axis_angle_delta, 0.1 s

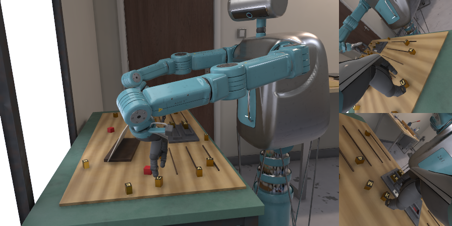R 512 -99 65, 0 0 -100, -96 -28 0, 26, tips 15 18 125, 15 75 126, 6 43 74. L 542 400 64, 0 0 -100, 41 91 0, 27, tips 15 -18 124, 15 -76 125, 6 -44 74. Base. Camera 587 1141 401, -10 -97 -24, -99 12 -4

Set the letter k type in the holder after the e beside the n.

right position: 0.0 0.0 -1.0; gripper: 1.9; thumb: 0.0 0.5 0.0; index: 0.0 -0.7 0.0; middle: 0.0 0.0 0.0
left gripper: 2.7; thumb: 0.0 -0.1 0.0; index: 0.0 0.0 0.0; middle: 0.0 0.0 0.0
base: 0.0 0.0 0.0
